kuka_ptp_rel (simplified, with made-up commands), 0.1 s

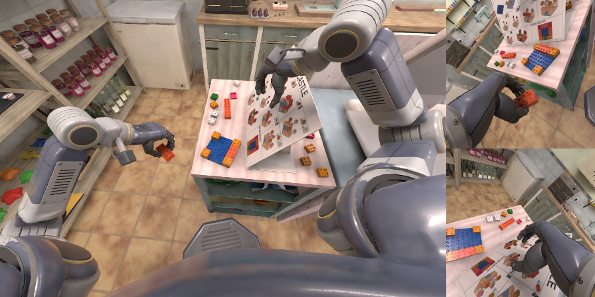R joints 56 85 -51 115 75 -99 38, 445 -204 1093, 2 1 -100, 98 21 2, 48, tips 15 15 124, 23 78 125, 6 79 125, -10 40 66, -21 39 59. L joints 60 55 -67 121 69 -88 -4, 400 140 955, 0 0 -100, -62 78 0, 25, tips 15 -28 124, 24 -67 125, 7 -68 125, -10 -43 56, -22 -42 51. Torso joints 542. Base. Camera 101 -14 1389, 53 -9 -84, -17 -99 0

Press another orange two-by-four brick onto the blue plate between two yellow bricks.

L: GRIP(10.2)
SET_base({forward -0.3, left -5.2, turn_left 0.62})
